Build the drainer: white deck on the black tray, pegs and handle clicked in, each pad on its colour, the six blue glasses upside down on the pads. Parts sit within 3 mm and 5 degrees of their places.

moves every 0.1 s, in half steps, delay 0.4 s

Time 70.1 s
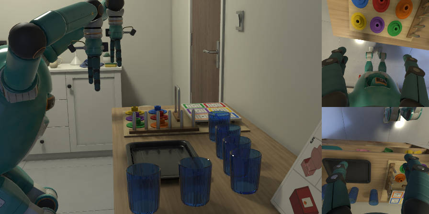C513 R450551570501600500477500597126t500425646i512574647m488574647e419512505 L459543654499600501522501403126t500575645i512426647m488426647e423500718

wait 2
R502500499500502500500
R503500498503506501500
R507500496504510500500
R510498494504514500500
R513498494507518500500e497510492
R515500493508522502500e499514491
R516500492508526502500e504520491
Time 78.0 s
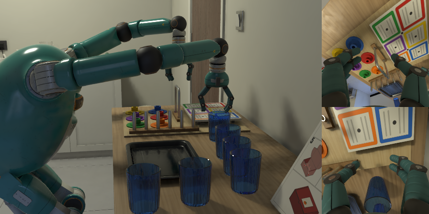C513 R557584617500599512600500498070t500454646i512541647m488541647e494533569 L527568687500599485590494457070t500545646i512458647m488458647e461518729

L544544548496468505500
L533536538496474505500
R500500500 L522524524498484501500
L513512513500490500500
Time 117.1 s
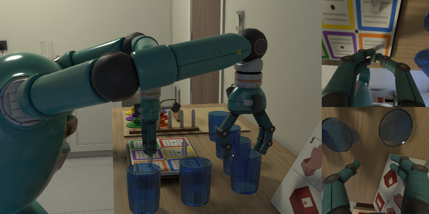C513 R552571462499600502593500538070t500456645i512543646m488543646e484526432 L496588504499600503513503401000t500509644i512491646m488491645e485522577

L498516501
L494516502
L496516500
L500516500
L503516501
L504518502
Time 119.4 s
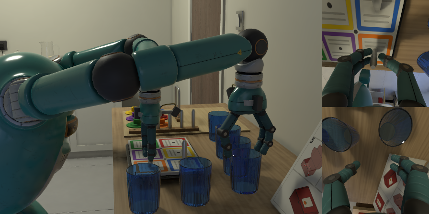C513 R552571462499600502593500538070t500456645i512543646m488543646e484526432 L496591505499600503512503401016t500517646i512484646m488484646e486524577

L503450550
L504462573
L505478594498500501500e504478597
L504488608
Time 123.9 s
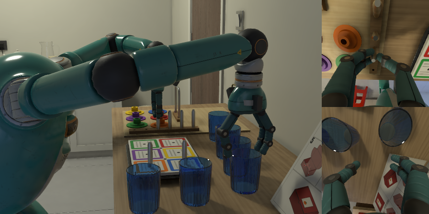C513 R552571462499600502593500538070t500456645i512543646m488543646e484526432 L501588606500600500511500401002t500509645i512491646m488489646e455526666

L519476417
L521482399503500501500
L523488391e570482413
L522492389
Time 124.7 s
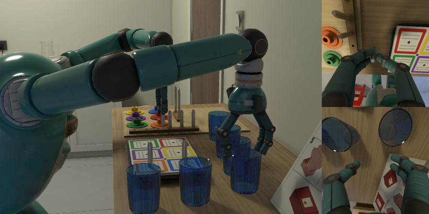C513 R552572462499600502593500538070t500456645i512543646m488543646e484526432 L507579579499600502512502401002t500509645i512491646m488489646e475520643

L522512392500498500500e529502392
L520514397500498500500
L518514416502500499500
L514510437
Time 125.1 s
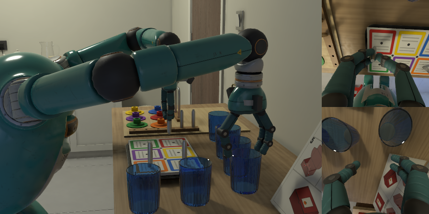C513 R552571462499600502593500538070t500456645i512543646m488543646e484526432 L512579556500600504512504401002t500509645i512491646m488489646e485520621

L509508461500500500500
L504504481
hold
hold
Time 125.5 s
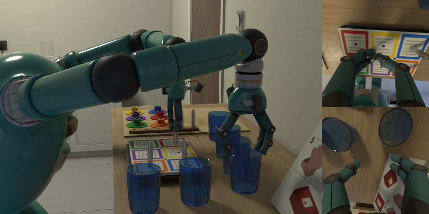C513 R552571462499600502593500538070t500456645i512543646m488543646e484526432 L516582535499600505512505401002t500509645i512491646m488489646e489522601

hold
hold
hold
L500502500
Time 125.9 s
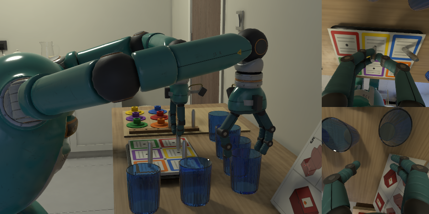C513 R552571462499600502593500538070t500456645i512543646m488543646e484526432 L517582532499600505512505401002t500509645i512491646m488489646e489523598

hold
L500504500
L499506498498500501500
L499510498
L500510500
L500510500
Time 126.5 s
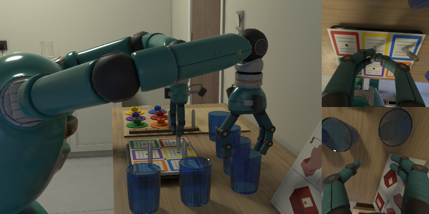C513 R552571462499600502593500538070t500456645i512543646m488543646e484526432 L517583532499600505512505401002t500509645i512491646m488489646e489523599

L500510500
hold
hold
hold
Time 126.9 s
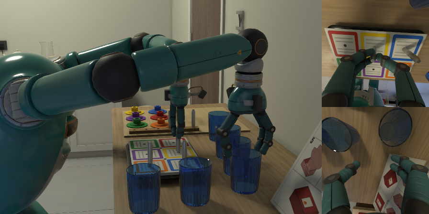C513 R552571462499600502593500538070t500456645i512543646m488543646e484526432 L517585531499600504512504401002t500509645i512491646m488489646e489524599

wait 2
L503516501t500493497i500505498m500509497
L503524501
L498526501t500492496i500506498m500507498
L496524500
L501520502m500506498
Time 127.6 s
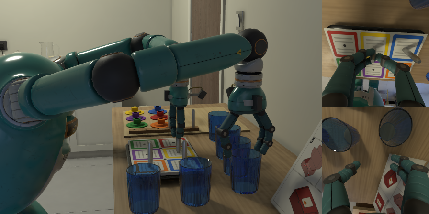C513 R552571462499600502593500538070t500456645i512543646m488543646e484526432 L517585531499600504512504401001t500508644i512491645m488489646e489524599

L504520502
L504520502
L504520502
L499520503
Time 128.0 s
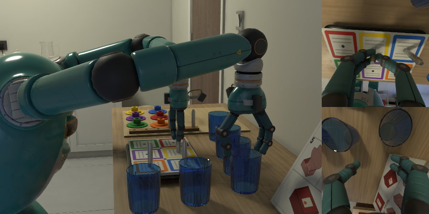C513 R552571462499600502593500538070t500456645i512543646m488543646e484526432 L517587531500600504512504401000t500508644i512492644m488491645e490525599

L494520502
L497520502
L502518503
L505520504
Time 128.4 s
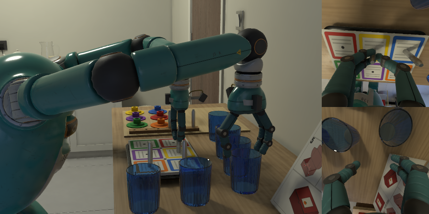C513 R552571462499600502593500538070t500456645i512543646m488543646e484526432 L517587531499600504512504401000t500508644i512492644m488491645e490525599

L504520502
L498520501
L494520502
L497520502
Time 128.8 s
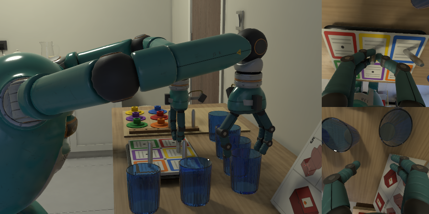C513 R552571462499600502593500538070t500456645i512543646m488543646e484526432 L517587531499600504512504401000t500508644i512493644m488491645e490525599

L502520503
L505520504
L504518502
hold
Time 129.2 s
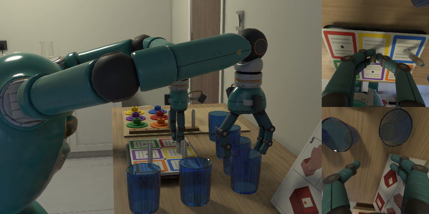C513 R552571462499600502593500538070t500456645i512543646m488543646e484526432 L517588531500600504512504401000t500508644i512493644m488491645e490525599

L501516502
hold
hold
hold
hold
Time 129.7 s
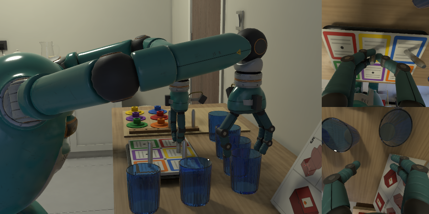C513 R552571462499600502593500538070t500456645i512543646m488543646e484526432 L517588531499600504512504401000t500508644i512493644m488491645e490526599

hold
L500518500t500494497i500503499m500504499
Lt500500499i500498501m500499501
L501518502t500508502i500492502m500494502
Lt500510502i500490502m500492502
L499504503t500510502i500490502m500491502
L498482504t500505501m500494501
L498462504t500501500i500498501m500498500
L500448504
L501442513m500501500
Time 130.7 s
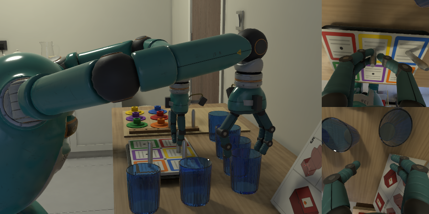C513 R552572462499600502593500538070t500456645i512543646m488543646e484526432 L517590532499600504512504401013t500516645i512485646m488485646e490527599

L499442529i500501500
L495452553
L495466574499500498500e485474573
L494480596
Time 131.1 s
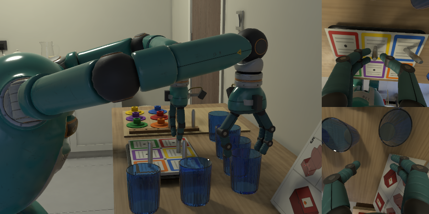C513 R552571462499600502593500538070t500456645i512543646m488543646e484526432 L517582533499600504512504401020t500519646i512482647m488482647e489522600

L493490609498500501500
L493500613498502501500
L493502613
L493506613500500500500
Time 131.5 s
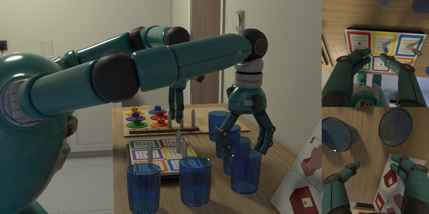C513 R552571462499600502593500538070t500456645i512543646m488543646e484526432 L516572545500600503512503401019t500519645i512483647m488482647e485517615

L493510613e452508592
L495516612498500501500e447510585
L494518610
L494520603500500500500
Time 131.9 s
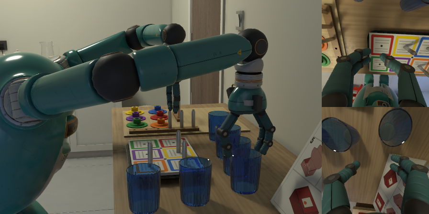C513 R552571462499600502593500538070t500456645i512543646m488543646e484526432 L515572569500600502512502401019t500519645i512483647m488482647e478519637

L494518591499500498500
L494518570
L498512549
L501506523
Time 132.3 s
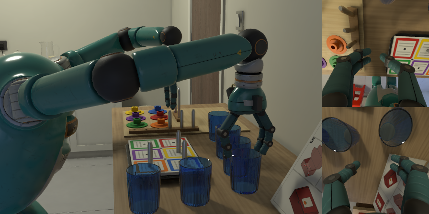C513 R552571462499600502593500538070t500456645i512543646m488543646e484526432 L513575593500600501512501401019t500519645i512483647m488482647e466522654

L501502509
hold
hold
hold
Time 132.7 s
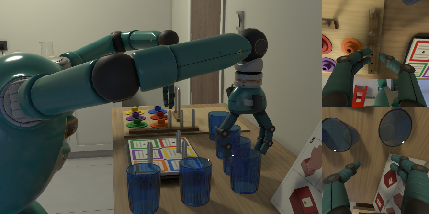C513 R552571462499600502593500538070t500456645i512543646m488543646e484526432 L512578607500600500512500401019t500519645i512483647m488482647e460524661

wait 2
L500506500
L498514501
L498524501
L498532501t500496500i500505500m500505500
L499536498t500495500i500506500e501506502
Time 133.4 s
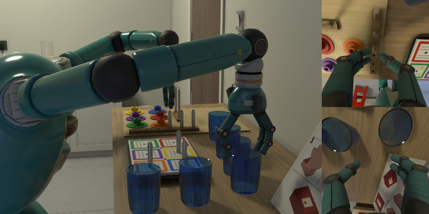C513 R552571462499600502593500538070t500456645i512543646m488543646e484526432 L512579607500600500512500401019t500519645i512483647m488482647e460524661

L500534500t500495500i500506500m500506500
L500522500t500495500i500506500m500506500
L500514500t500495500i500506500m500506500
Lt500497500i500506500m500506500
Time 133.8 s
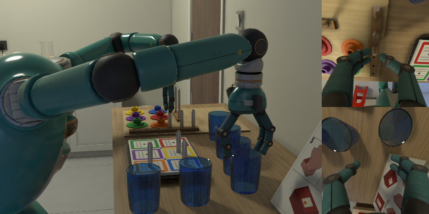C513 R552571462499600502593500538070t500456645i512543646m488543646e484526432 L512584607500600500512500401015t500517645i512485647m488484647e460526662

Lt500498499i500502499m500502499
Lt500494497i500504497m500504497
Lt500491495i500506496m500506496
L500496500t500491496m500506497
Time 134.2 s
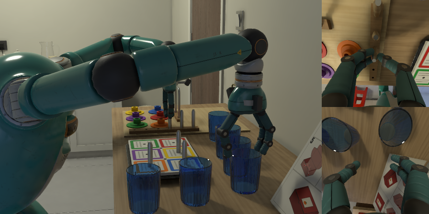C513 R552571462499600502593500538070t500456645i512543646m488543646e484526432 L512588607500600500512500401005t500512646i512490648m488490647e460527662

L499490498m500506498
L498480494i500507497m500506498
L496474486
L492472465
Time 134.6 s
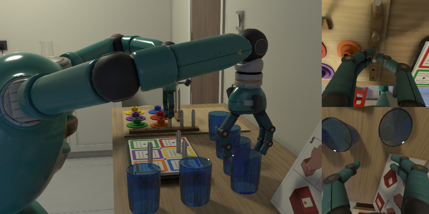C513 R552571462499600502593500538070t500456645i512543646m488543646e484526432 L512589607500600500512500401002t500511645i512491646m488491646e460527662

L485472443
L482474419503500501500
L476480402e547480444
L474486391e548474434
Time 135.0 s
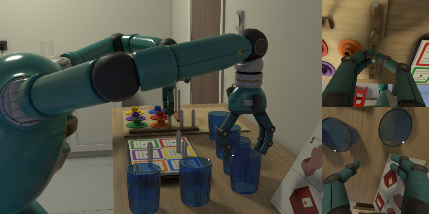C513 R552571462499600502593500538070t500456645i512543646m488543646e484526432 L511584605500600500512500401002t500511645i512491646m488492646e461525660

L474490391
L473494389501500502500
L473498389
L475502388
